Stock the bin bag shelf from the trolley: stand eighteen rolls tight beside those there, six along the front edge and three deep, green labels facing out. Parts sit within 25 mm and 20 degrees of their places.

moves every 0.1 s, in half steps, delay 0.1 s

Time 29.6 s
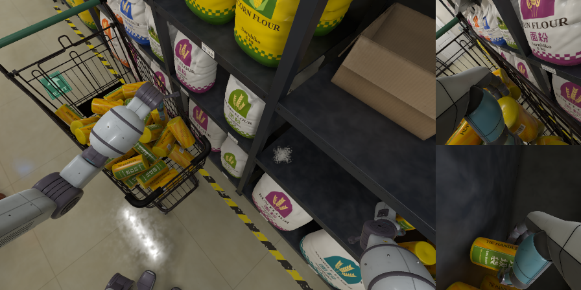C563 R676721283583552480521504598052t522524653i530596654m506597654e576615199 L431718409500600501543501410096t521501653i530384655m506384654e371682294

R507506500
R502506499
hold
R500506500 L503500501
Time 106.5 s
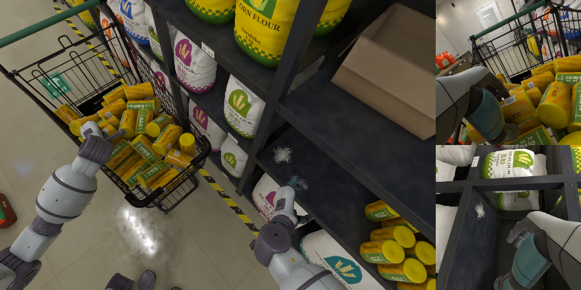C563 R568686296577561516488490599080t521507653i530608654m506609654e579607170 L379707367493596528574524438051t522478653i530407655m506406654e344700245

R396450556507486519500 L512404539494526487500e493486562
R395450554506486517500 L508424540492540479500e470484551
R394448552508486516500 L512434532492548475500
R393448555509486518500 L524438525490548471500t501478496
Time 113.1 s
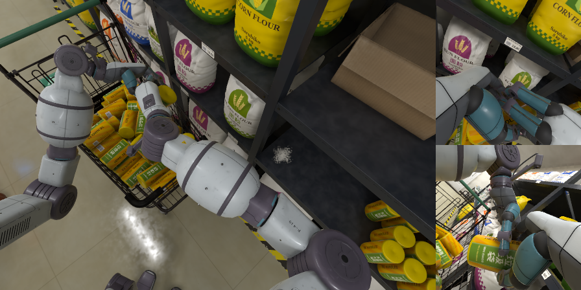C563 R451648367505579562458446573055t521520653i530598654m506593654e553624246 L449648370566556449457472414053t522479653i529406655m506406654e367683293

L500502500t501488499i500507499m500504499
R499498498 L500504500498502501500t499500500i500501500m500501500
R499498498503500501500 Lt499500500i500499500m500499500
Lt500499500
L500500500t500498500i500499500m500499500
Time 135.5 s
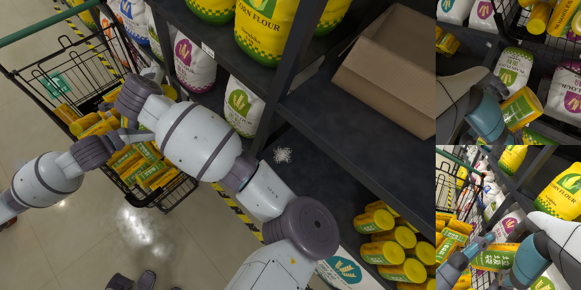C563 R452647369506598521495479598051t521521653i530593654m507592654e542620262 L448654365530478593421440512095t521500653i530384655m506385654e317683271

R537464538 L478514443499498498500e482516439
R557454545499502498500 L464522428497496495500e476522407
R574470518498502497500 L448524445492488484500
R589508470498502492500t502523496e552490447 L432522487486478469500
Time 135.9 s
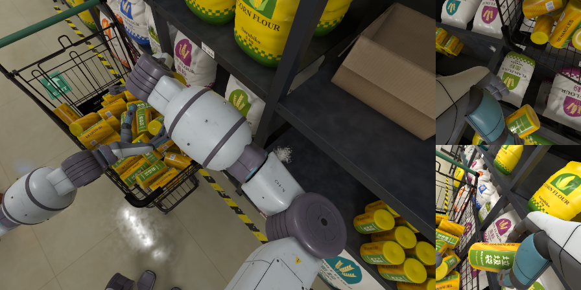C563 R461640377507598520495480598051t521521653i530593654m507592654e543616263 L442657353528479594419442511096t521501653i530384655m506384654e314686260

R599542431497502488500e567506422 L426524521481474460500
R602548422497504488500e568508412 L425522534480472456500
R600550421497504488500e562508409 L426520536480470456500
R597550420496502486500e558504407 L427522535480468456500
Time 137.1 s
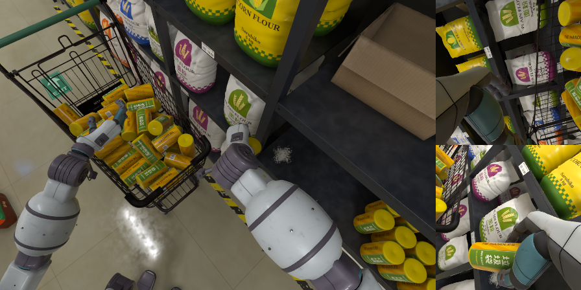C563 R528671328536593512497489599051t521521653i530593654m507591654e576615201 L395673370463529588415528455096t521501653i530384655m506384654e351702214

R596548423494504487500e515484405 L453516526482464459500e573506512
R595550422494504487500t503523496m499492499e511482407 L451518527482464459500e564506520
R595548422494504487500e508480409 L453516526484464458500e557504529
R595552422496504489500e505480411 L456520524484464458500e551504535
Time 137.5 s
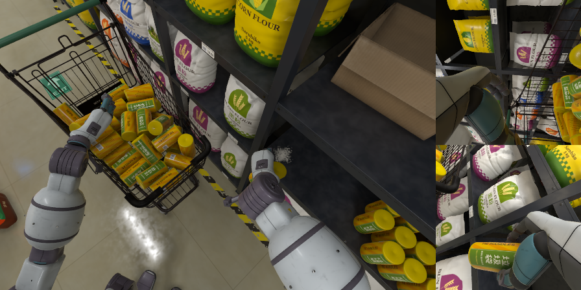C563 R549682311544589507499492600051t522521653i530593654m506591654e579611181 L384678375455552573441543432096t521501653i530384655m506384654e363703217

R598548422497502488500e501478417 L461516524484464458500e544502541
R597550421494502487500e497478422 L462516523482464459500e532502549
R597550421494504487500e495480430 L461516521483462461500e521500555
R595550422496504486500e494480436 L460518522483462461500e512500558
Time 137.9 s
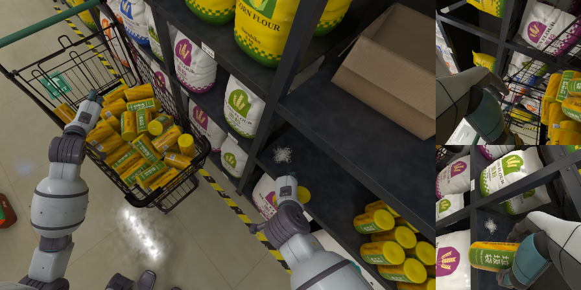C563 R568691296552586504500495600051t523521653i530593654m505591654e579608168 L376682378457571556470547417096t521501653i530384655m506384654e369703224

R595548422497504488500e493480441 L464518522483462461500e504498561
R598548422496504489500e492480449 L466516518484462463500e499496564
R597550421494502487500 L468518517484462463500e493494562
R595550422496502486500 L467520515484462463500e485494565
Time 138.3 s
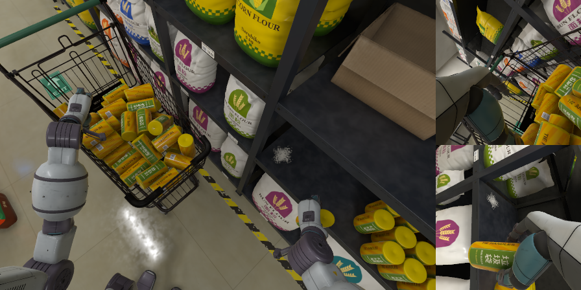C563 R589702280559581501502498600051t523521653i530593654m505591655e577604155 L368687381467587536508541409096t521501653i530384655m506384654e369703236

R597548428496504486500 L469518514483462464500e483490564
R598550434496504489500t500523496i499486498 L473520509483460464500e481490561
R598538462498502492500 L480518510484460465500e481488558
R591532496 L485524507484462465500e478488553
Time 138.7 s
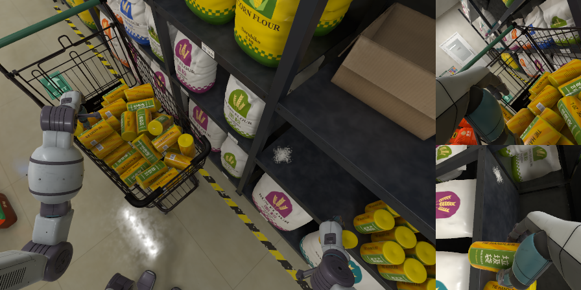C563 R613714264567575497504500600051t522521653i530593655m505591655e576602149 L363693383488598516547520414096t521501653i530384655m506384654e365701252

R577518523499500498500 L487518506485464467500e472486547
R558512526 L486518504485468472500e465486542
R534506517 L488514503488474477500e461488535
R513502506 L488512500491480482500e463492524
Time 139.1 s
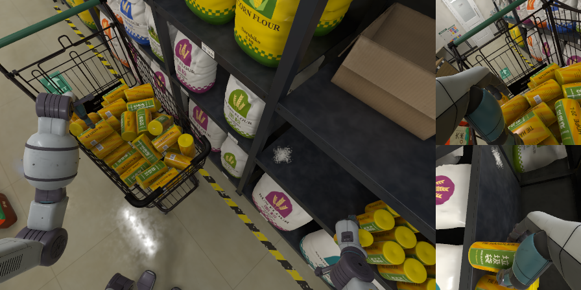C563 R626717269567574497504501600051t522521653i530593655m505591655e577605154 L361697383505600507567502426096t521501653i530384655m506384654e360699259

L493506500494488490500e475492517
L497502499497494495500
hold
hold
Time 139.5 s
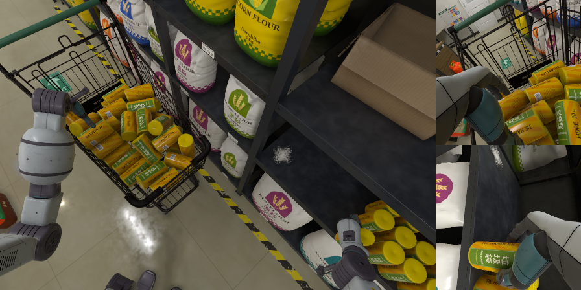C563 R627717269567574497504501600051t522521653i530593655m505591655e577606155 L360698383512599504573494431096t521501653i530384655m506384654e355697262

hold
R514500503498496501500t499523496m501492498 L503510498500502504500t500497500i500503500m500504500
R530502507497492502500 L506522499501502509500t500493500i500507500m500507500
R540506508496490500500 L510528497502502511500t500490500i500510500m500510500
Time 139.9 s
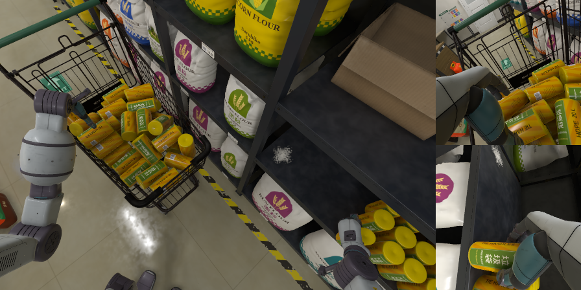C563 R629717269567574497502502600051t522521653i530593655m506591655e577606155 L361699383510599504572495431093t521499653i530385655m506386654e355697262

R540506508496490500500 L511526498502502511500t500489500i500511500m500511500
R533512504 L508528498502502511500t500489500i500511500m500511500
R522512501 L506526499501502509500t500491500i500505500m500505500e489502490
R507508500 L505528497500500507500t500497500i500505500m500504500e480500494
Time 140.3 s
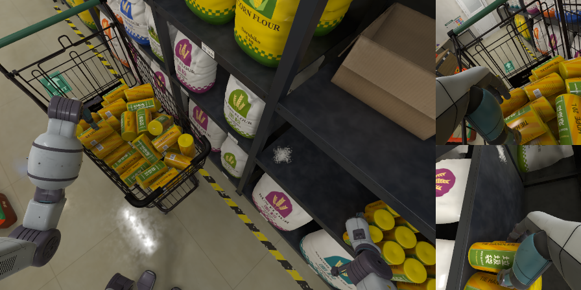C563 R637720271567575499497504600051t520521653i530592655m506591655e577607158 L362705383502600505571502430067t521486653i530399655m506399654e354698259

R502506499 L504528500500500504500t500498500e476500496
L503528501e484500493
R502506499498500501500 L503526501t500492499i500506499m500504499
L501526502500500500500t500499500i500500499m500501500
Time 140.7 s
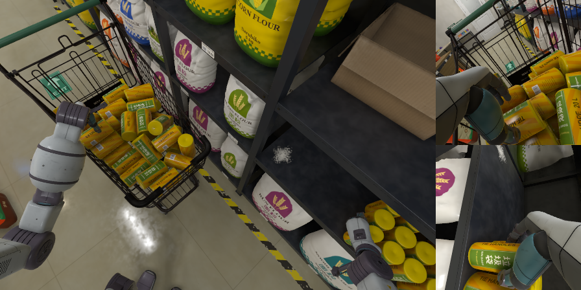C563 R637720271567575499497504600050t520521653i530592655m506591655e577607159 L363712382499600505571504430059t521482653i530403654m506402654e350698257

L501528502i500499500
L501528502e487500494
L501524502t500501500m500499500e477498497
Rt503523496 L501514502e481498500
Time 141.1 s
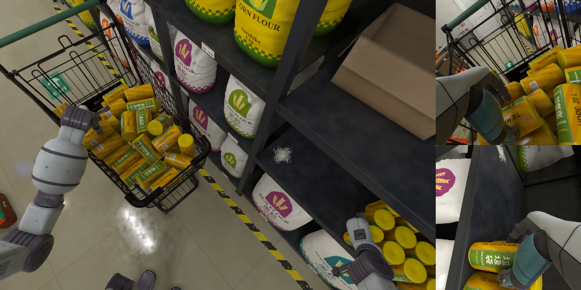C563 R637720271566575500497504600050t520521653i530592655m506591655e577607159 L363717383499600505571504430059t521482653i530402654m506402654e350698256

Le493500500
hold
L500500500
hold
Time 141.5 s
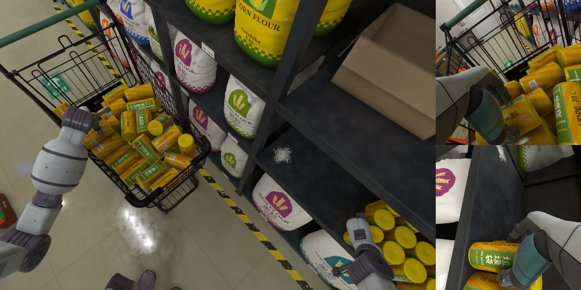C563 R637720271566575500497504600050t521521653i530592655m506591655e578607159 L363718383499600505571504430060t521483653i530402654m506402654e347698256

hold
L501500502
hold
hold
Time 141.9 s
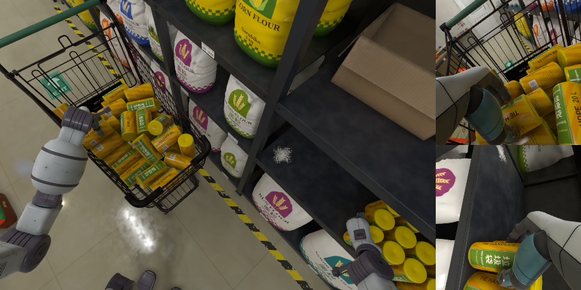C563 R637720271566575499497504600050t521521653i530592655m506591655e578607159 L363718383499600505571504430060t521482653i530402654m506402654e347698256

hold
hold
Lt500503500i500497500m500497500
L501504502t500506500i500494500m500494500
L503508501t500510500i500491500m500491500
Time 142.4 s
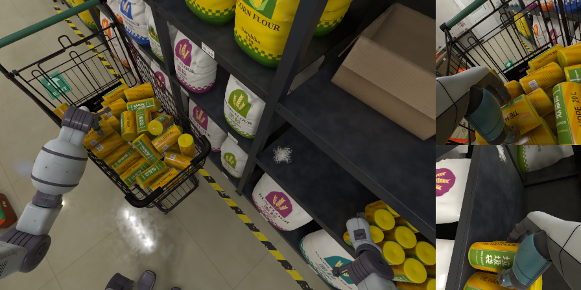C563 R637720271566575499497504600050t521521653i530592655m506591655e577607159 L363719383499600505571504430065t521485653i530399654m506399654e347698256

L503510501t500509500i500491500m500491500
L503510501
L501512502
L501512502
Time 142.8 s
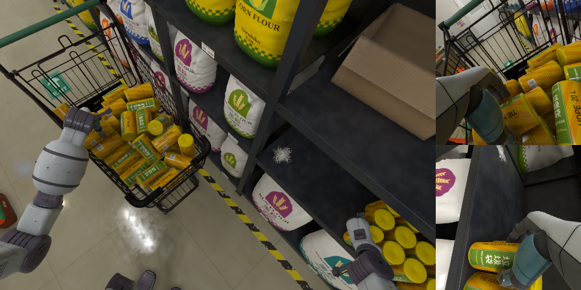C563 R637720271566575499497504600050t521521653i530592655m506591655e577607159 L363721383499600505571504430082t521493653i530391654m506391654e348698255

L501512502
L503512501
L503512501
L501512502
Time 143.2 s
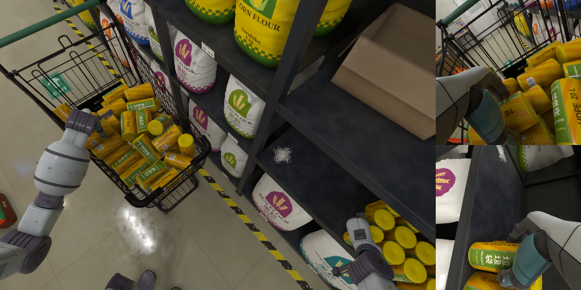C563 R637720271566575499497504600050t521521653i530592655m506591655e578607159 L363724383499600505571504430082t521493653i530391654m506390654e348699255

L501512502
L501512502
L501512502
L503508501
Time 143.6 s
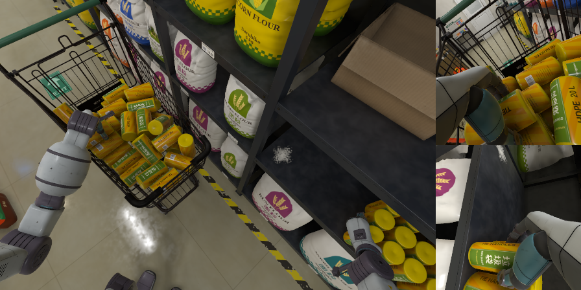C563 R637720271566575499497504600050t521521653i530592655m506591655e578607159 L363726384499600505571504430082t521493653i530391654m506390654e348699254

hold
hold
hold
hold
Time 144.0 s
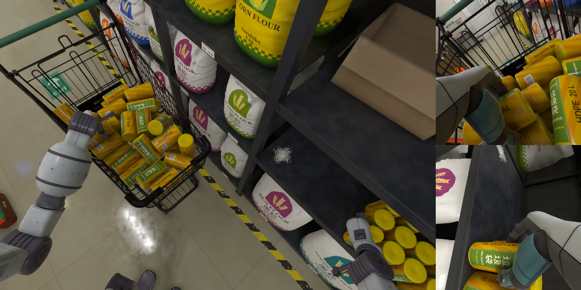C563 R637720271566575499497504600050t521521653i530592655m506591655e578607159 L363726383499600505571504430082t521493653i530391654m506390654e348699254

R500500500500500500500
hold
hold
hold
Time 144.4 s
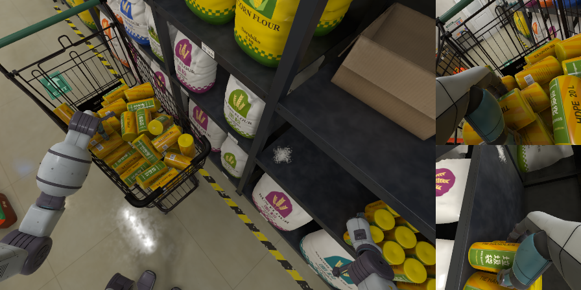C563 R637719271566575500496504600051t521521653i530592655m506591655e578607159 L364726384499600505571504430082t521493653i530391654m506390654e348699254

hold
R500498500
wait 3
R500500500t501521496i499487497m500493498 Lt500498500i500501500m500501500
Rt501510499i500494499m500497499 Lt500495500i500505500m500504500
Rt500499500i500501500m500501500 Lt500494500i500506500m500505500
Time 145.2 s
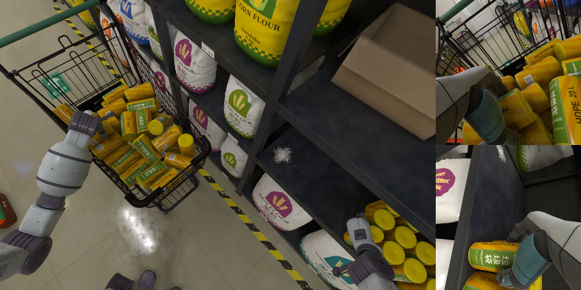C563 R637719271566575500496504600051t522521653i530593655m506591655e577607159 L364726384499600505571504430081t521493653i530391654m506391654e348699254

Lt500495500i500505500m500505500
Rm500501500 Lt500501500i500505500m500505500
Rt500501500i500501500m500501500 Lt500501500i500505500m500505500
Rt499500500i500501500m500502500 L498502501i500505500m500505500
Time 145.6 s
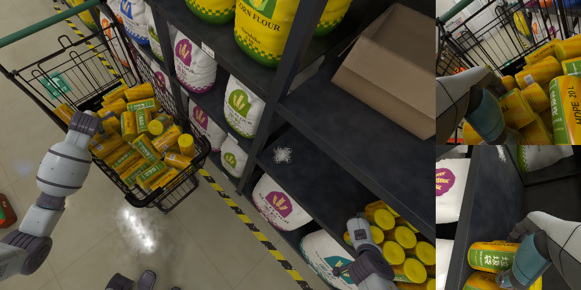C563 R637719271566575500497504600056t522517653i530595655m506593655e577607159 L364726383499600505571504430072t521490653i530398654m506397654e348699254

Rt500497500i500505500m500507500 Li500501500m500505500
Rt499493500i500509500m500512500 Li500499500m500505500
Rt499490499i500512499m500516499 Lt501497500i500502500m499500500
Rt500490500i500509500m500516499 Lt501487500i500508500m500502500
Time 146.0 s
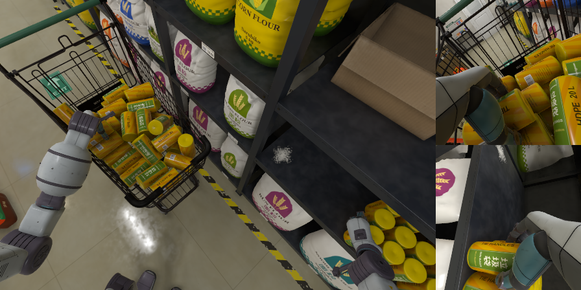C563 R637719271566575500497504600065t522514653i530600655m506599655e577607159 L363726384499600505571504430070t521492653i530400654m506401655e348699254

Rt500494500m500513499 Lt501478499i500513499m500505499
Rt500499500i500501500 Lt501475498i500515498m501508498
R489496497m500497501 L500484500
R475486494t500502500m500493501 L500464500t501475497i499517497m500510498
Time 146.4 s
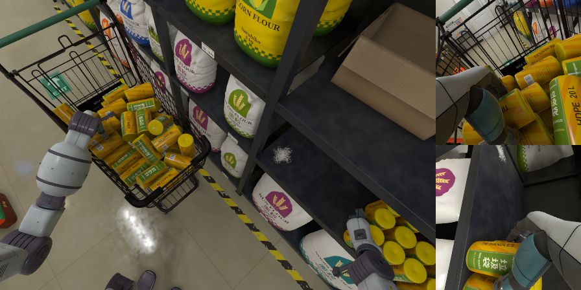C563 R637719271566575499497504600086t521505653i530608655m506616654e577607158 L364726383499600505571504430063t521486653i530403655m506402654e348699254

R455470495t500502500 L502436503m500510498
R433456494m500496500 L506412506
R409448496500498500500 L520392521e513484560
R393448497501494502500m500499500 L533384536e521476581
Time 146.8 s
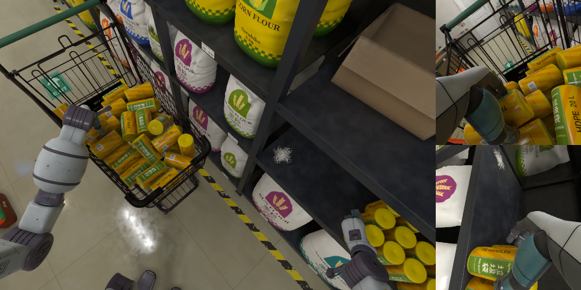C563 R628713270567575500496504600081t521507653i530608654m506609655e577603153 L364715384500600505571504430058t521483653i529405654m506405654e349698258

R390444515501484502500 L548404525502512508500
R398434536504474502500 L560438499508526516500
R403432549504468502500 L563476469512538523500
R403432552504466502500 L563496453515544526500t502478496i500518497m500511498
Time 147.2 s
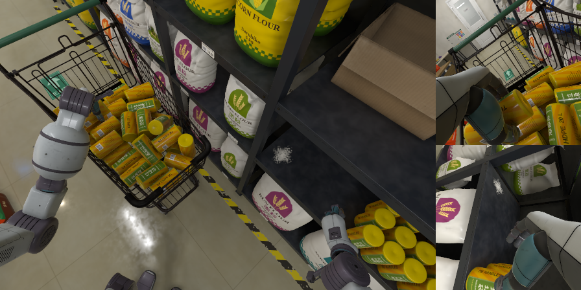C563 R603699275565575510483502598080t522508653i530608654m506608654e576596146 L375695387492599509561512422054t521481653i529406654m506406654e349695267

R399436554504468502500 L560508448517548527500e433506447
R399438556504470502500 L559508450515548526500e428498455
R398442559504472502500 L558502456516548526500e431492467
R398444559504472502500 L558498460516548526500t501477496m500507498e434488477
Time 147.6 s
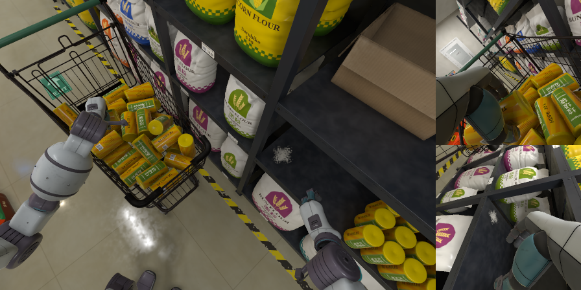C563 R583687285561575525463499593080t522508653i530608654m506608654e576595146 L386695379479595524532530410052t521481653i530409654m506409654e338696259

R395448559504474502500 L557496463515546528500e434482488
R395446559504474502500 L558490465515546528500
R397448558504474502500e511502549 L558488468515548528500
R394452557501474502500 L556488469515548528500
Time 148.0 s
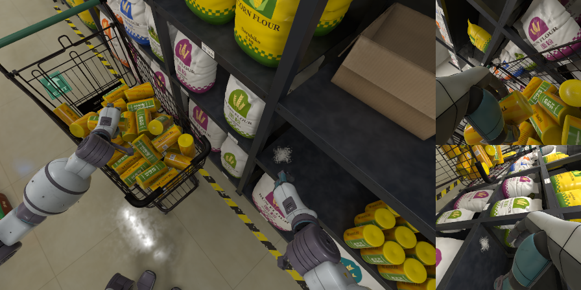C563 R561675298554575538446497584080t522508653i530608654m506608654e578597153 L398693372471586543493543410051t521481653i530409654m505409654e325692256

R393450560503476501500 L554482474515548528500
R393450560503478501500 L554478477515548528500
R394454557503476501500 L553476480515546528500e448456541
R394452557503476501500 L555472483515546528500
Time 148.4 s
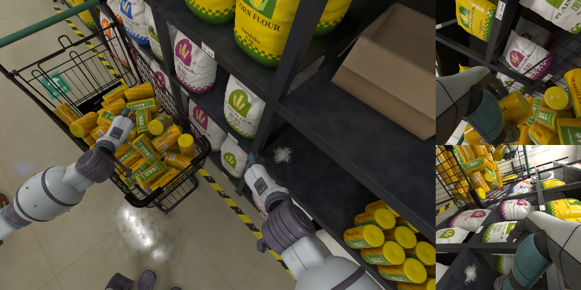C563 R535663312545574550430495571080t521508653i530608654m506608654e581599171 L412689366472571564449545427051t522481653i530409654m505409654e311684262

R392452558503478501500 L555470486515546528500
R391458559501478502500e501502598 L553472487514548531500
R392456561501478502500e497496603 L551462492516548530500
R393456560503478501500e490492607 L552458497516546530500
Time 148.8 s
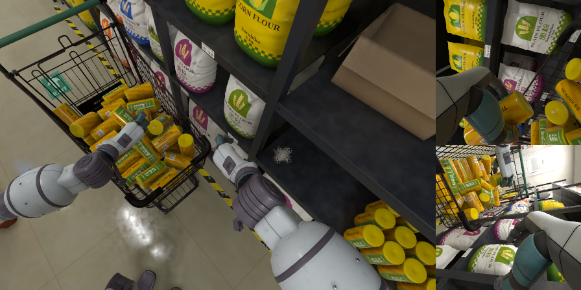C563 R514654323537573557420494560080t522508653i530608654m506608654e581600186 L423683363479559578422538450051t522481653i530409654m505409654e306677271

R391458559503480501500 L550456498514546531500t500477496m501507498
R391458559503480501500 L551454500514546531500
R391458559503480501500 L552446506514546531500
R391460559503480501500e467486611 L551440511514544531500
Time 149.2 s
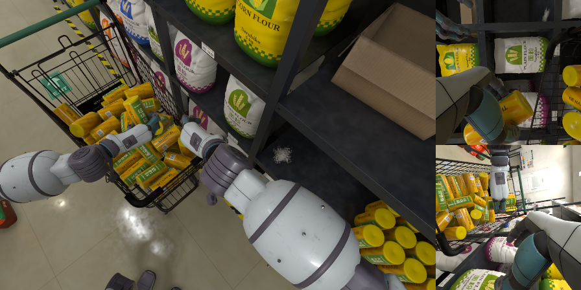C563 R490645335528573563412493548080t522508653i530608654m506608654e577599209 L434674362495546589404521483051t521481653i530409654m506409654e301664287

R391462559503482501500e461480610 L544440515514542527500
R392464558503482501500 L540446516512536523500
R400468551502482499500 L532454514510530520500
R413470546502484499500 L525462511508524516500
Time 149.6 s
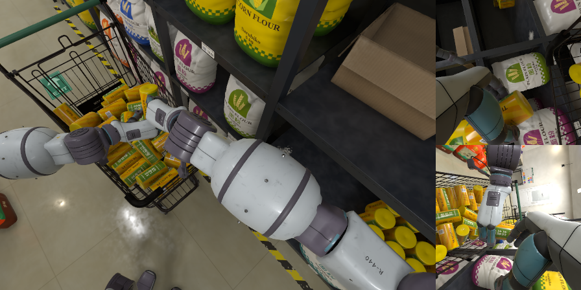C563 R463636349518572567406493533080t522508653i530608654m506608654e566594238 L446661365514536592401498515051t521481653i530409654m506409654e301644306

R431474537501488502500 L516474507503514510500
R447480528501492502500
R467488515
R487494506 L500496500500502500500
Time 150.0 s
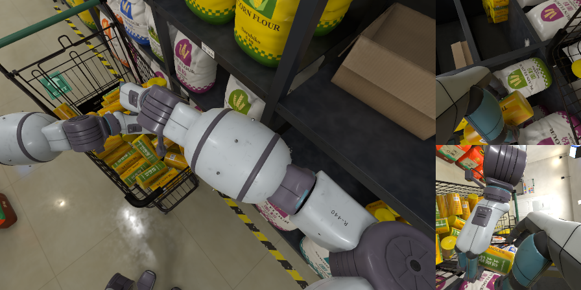C563 R450632356514572568404493527080t522508653i530608654m506608654e560592248 L449658366519535592403492523051t521480653i530409654m506409654e302640310

R500498500502498499500
R502500499
hold
hold
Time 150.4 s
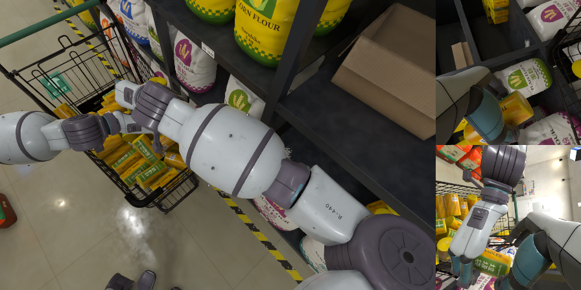C563 R449631357513571569403493525080t522508653i530608654m506608654e559592249 L449657366520535591403492524051t521480653i530409654m506409654e301639310

hold
R502512520496498505500t500501500i500499500m500499500
R503526540495498508500e489500516
R505542551496498505500
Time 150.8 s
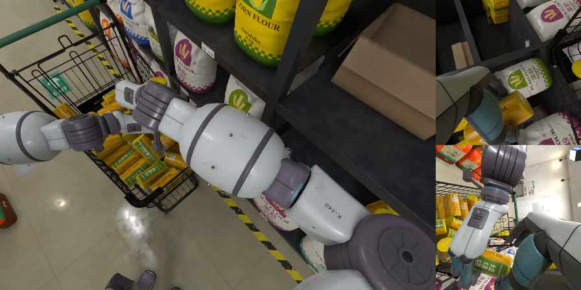C563 R449633360511572568403492525079t522508653i530608654m506608655e558592251 L449657366520535591403492524051t521480653i530409654m506409654e301639310

R504548549
R505542539498500501500
R505532527
R504514514
